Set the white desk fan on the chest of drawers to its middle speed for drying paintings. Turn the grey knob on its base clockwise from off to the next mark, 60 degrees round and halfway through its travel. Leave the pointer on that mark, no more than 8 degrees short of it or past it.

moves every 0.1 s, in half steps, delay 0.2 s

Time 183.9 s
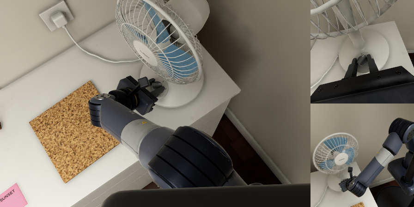C569 R487692334553565554571500430030e506598260

hold
R504500499500502500500
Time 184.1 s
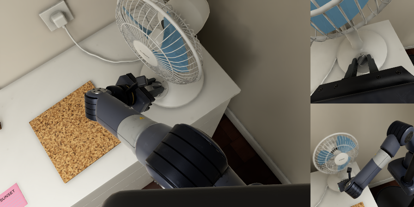C569 R487692334558565548564500423030e504601262

hold
hold
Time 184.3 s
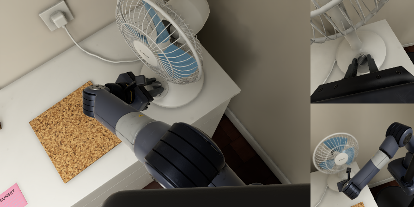C569 R487692334560566546561500420030e504602262

hold
hold
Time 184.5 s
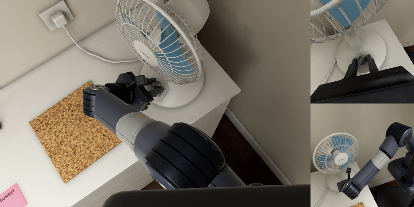C569 R487692334560566546561500420030e504602262

R504500499500500500516
hold
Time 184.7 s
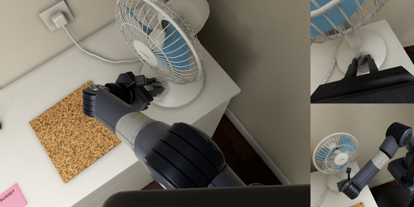C569 R487692334560566546561500420030e504602262

hold
hold
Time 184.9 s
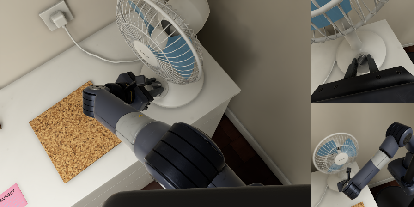C569 R487692334560566546561500420035e504602262

hold
R499496498
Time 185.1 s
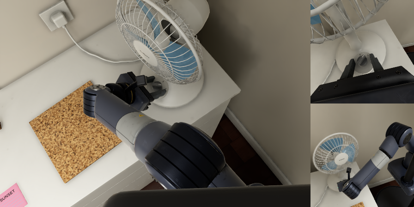C569 R487692334560566546561500420046e504602262

R495494495500500502500
R488492491497500505500
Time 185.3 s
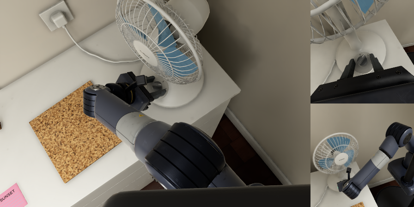C569 R487692334560566546561500420046e504602262

R480488487494500507503
R473486483491500510500
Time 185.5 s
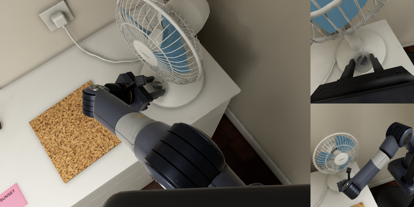C569 R487692333560566545561500420046e504602262

R466484479488500516512
R460480480487500520500
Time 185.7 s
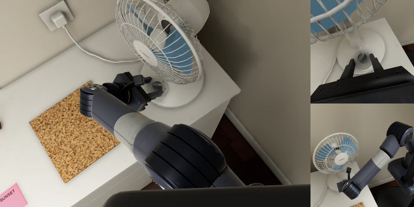C569 R484690332558569544561500420049e504601261

R457480481485500521514
R454480485485500521500
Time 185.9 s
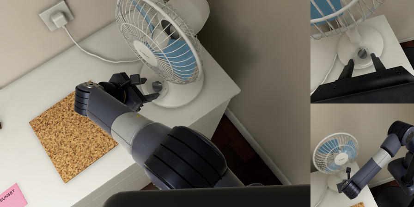C569 R481689330554573541561500420058e504600260

R454480487484500523511
R454480487482500522500
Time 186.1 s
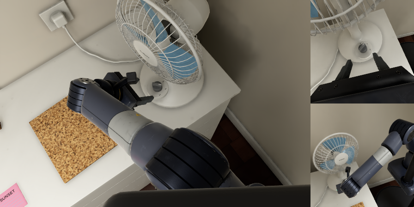C569 R476687328548580537561500420069e505598259

R457482490485500521500
R463486493487500520500
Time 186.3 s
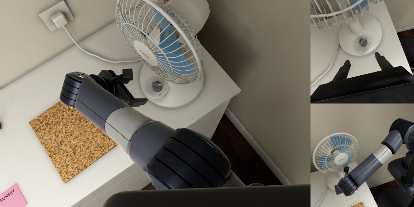C569 R470685326541585532560500420080e505598259

R474488496490500514500
R486492497494500507500
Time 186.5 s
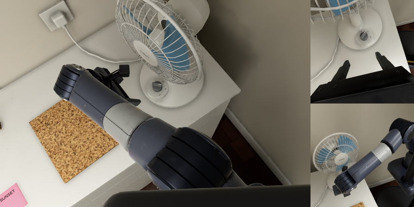C569 R465683325535590526560500420080e506598259

hold
R500498500500500502500
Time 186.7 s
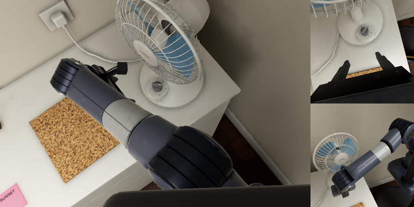C569 R462682325530593523560500420080e506598260

R502498500
hold
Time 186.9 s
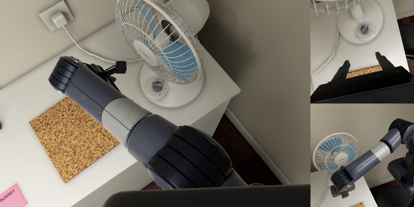C569 R461681325529593522560500420080e506598260

hold
hold
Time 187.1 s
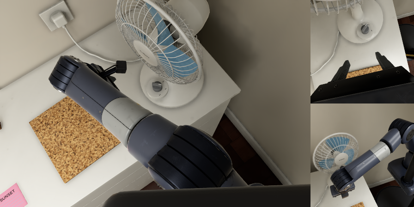C569 R461681325528593522560500420080e506598260

hold
R502500499
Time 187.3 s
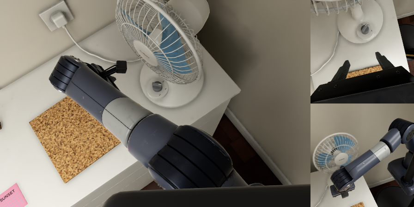C569 R461681325528593522560500420080e506598260

hold
hold
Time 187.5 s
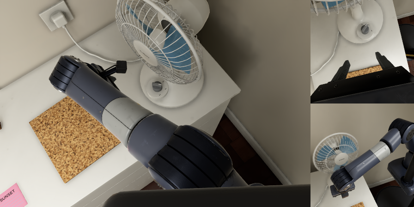C569 R461681325528593522560500420080e506598260

hold
hold
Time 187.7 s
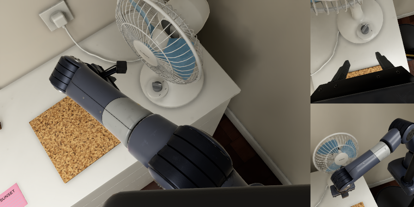C569 R461682325528593522560500420080e506598260

hold
hold
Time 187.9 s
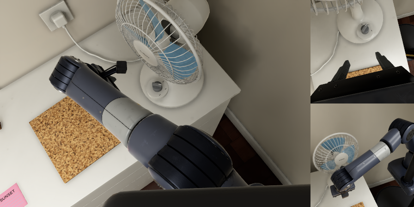C569 R461682325528593522560500420080e506598260

hold
hold
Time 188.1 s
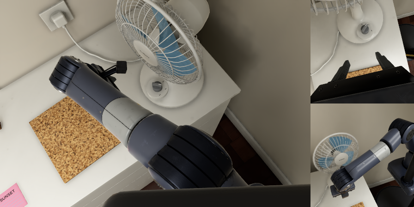C569 R461682325528593522560500420080e506598260

hold
hold
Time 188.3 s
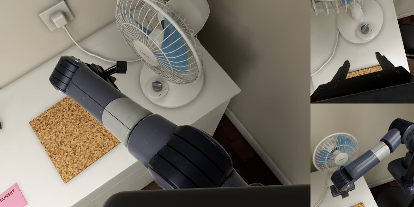C569 R461682325528593522560500420080e506598260

hold
hold
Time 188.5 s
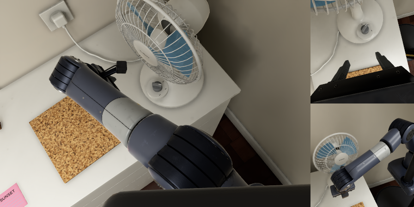C569 R461682325528593522560500420080e506598260

hold
hold
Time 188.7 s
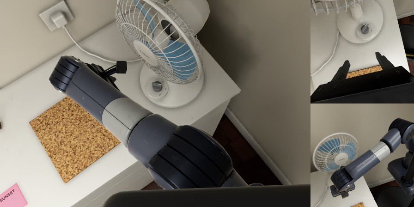C569 R461682325528593522560500420080e506598260

hold
hold
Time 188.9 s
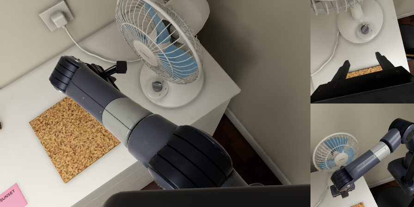C569 R461682325528593522560500420080e506598260

hold
hold
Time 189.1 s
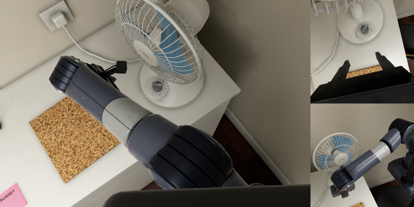C569 R461682325528593522560500420080e506598260

hold
hold
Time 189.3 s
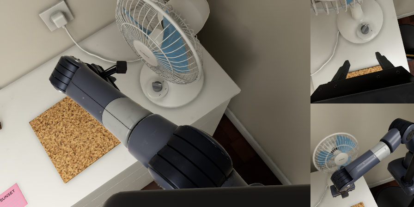C569 R461682325528593522560500420080e506598260

done
